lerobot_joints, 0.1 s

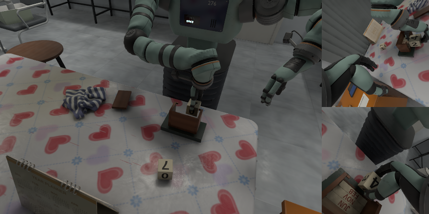R joints 80 6 -58 73 130 -132 -53, 422 86 75, 27 -1 -96, -96 0 -27, 40, tips 13 13 104, 18 65 105, 4 66 105. L joints 50 107 -39 130 104 -50 30, 440 299 202, 0 0 -100, -86 51 0, 56, tips 13 -5 104, 18 -74 105, 3 -74 105. Torso joints 185. Base. Camera 963 171 530, -70 -28 -66, -39 92 3
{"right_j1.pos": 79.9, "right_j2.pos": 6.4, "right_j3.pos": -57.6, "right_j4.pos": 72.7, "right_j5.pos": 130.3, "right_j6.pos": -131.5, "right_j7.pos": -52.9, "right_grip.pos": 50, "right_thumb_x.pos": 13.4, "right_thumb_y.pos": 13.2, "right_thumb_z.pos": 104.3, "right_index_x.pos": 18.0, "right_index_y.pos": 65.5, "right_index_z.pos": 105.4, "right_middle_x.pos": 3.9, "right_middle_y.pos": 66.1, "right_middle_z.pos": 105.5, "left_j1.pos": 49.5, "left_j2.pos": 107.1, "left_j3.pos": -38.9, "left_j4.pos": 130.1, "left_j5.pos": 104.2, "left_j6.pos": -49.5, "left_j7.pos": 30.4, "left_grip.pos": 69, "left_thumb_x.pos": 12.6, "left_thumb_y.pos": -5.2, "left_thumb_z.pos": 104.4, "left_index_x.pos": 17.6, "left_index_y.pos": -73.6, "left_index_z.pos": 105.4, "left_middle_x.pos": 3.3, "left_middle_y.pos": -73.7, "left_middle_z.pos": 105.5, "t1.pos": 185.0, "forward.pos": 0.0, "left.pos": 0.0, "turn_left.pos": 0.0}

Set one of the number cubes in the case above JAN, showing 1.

{"right_j1.pos": 80.9, "right_j2.pos": 5.5, "right_j3.pos": -57.1, "right_j4.pos": 68.8, "right_j5.pos": 130.0, "right_j6.pos": -132.0, "right_j7.pos": -54.7, "right_grip.pos": 31, "right_thumb_x.pos": 13.5, "right_thumb_y.pos": 23.8, "right_thumb_z.pos": 102.7, "right_index_x.pos": 17.8, "right_index_y.pos": 58.2, "right_index_z.pos": 104.5, "right_middle_x.pos": 3.9, "right_middle_y.pos": 60.8, "right_middle_z.pos": 104.4, "left_j1.pos": 49.5, "left_j2.pos": 107.1, "left_j3.pos": -38.9, "left_j4.pos": 130.1, "left_j5.pos": 104.2, "left_j6.pos": -49.5, "left_j7.pos": 30.4, "left_grip.pos": 70, "left_thumb_x.pos": 12.8, "left_thumb_y.pos": -4.4, "left_thumb_z.pos": 104.4, "left_index_x.pos": 17.6, "left_index_y.pos": -73.9, "left_index_z.pos": 105.3, "left_middle_x.pos": 3.3, "left_middle_y.pos": -73.9, "left_middle_z.pos": 105.5, "t1.pos": 185.1, "forward.pos": -0.1, "left.pos": 0.0, "turn_left.pos": 0.0}
